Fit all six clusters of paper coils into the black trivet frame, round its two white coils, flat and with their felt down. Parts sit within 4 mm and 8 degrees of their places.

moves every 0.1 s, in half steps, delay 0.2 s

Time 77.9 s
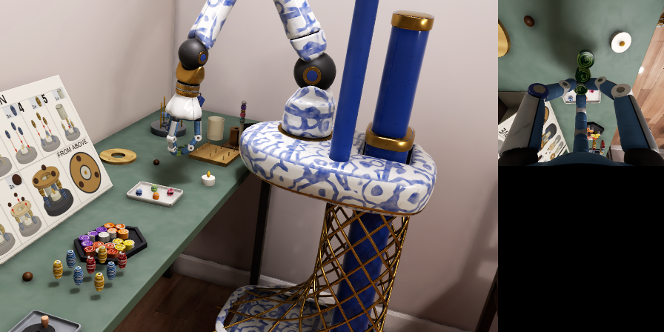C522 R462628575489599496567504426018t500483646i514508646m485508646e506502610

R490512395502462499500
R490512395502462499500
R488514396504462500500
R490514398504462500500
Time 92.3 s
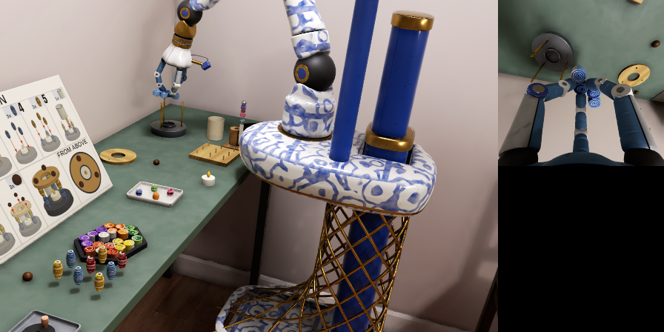C522 R443612655478597506445493417018t500483646i514508646m486508646e518500633

R500522391493498500500
R498522392493500500500
R498522392493500500500
R498520392
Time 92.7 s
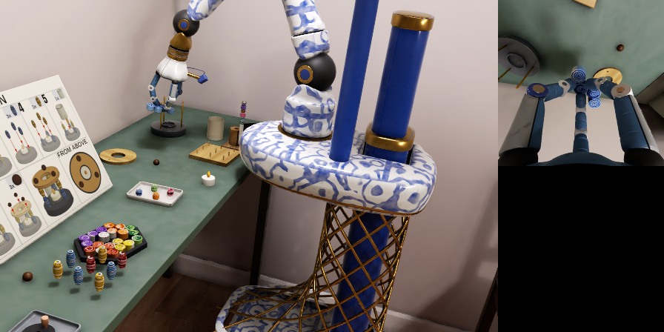C522 R443617631478597502445489417018t500483646i514508646m486508646e515499625

R498518392494500499500
R499516390494500499500
R498514392494502499500
R499514390494502499500
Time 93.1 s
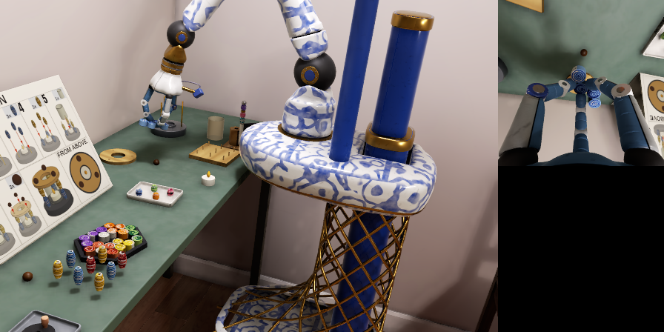C522 R443622608478598499445487418018t500483646i514508646m486508646e510500617

R499514390493502497500
R497512391495502496500
R498514392497502495500
R499514390497502495500
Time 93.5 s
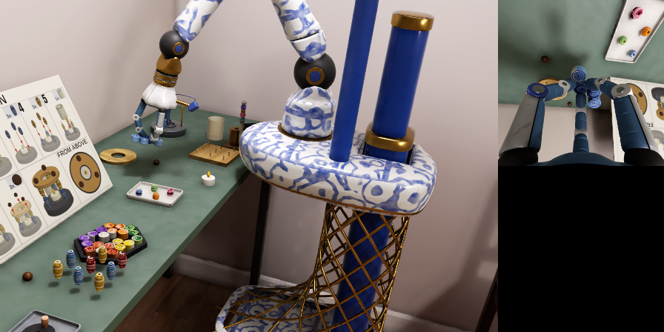C522 R443625584480598496443484419018t500483646i514508646m486508646e505502606

R499512390498502494500
R496514389501502494500
R496516389501502494500i490495496m509493496
R499516390500502493500
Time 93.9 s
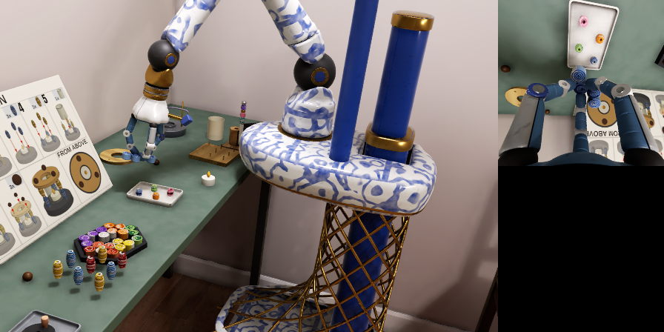C522 R443628560484599495441486420018t500483646i514508646m486508646e500507595

R499516390502502492500
R497518391504502491500
R497520391505502492500
R497522391503502493500
